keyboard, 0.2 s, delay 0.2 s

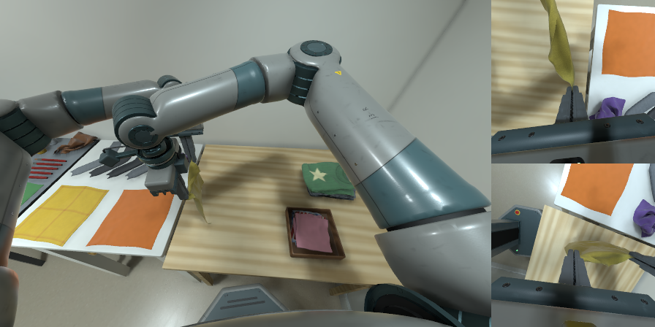R -181 412 262, -1 100 9, -14 -9 99, 1. L -208 458 454, 2 100 -9, -99 0 -14, 2. Base. Camera 658, 0 73 68, 100 0 0

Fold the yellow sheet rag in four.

R> d20 f13 w3 j3 L> d16 f11 w2 l2
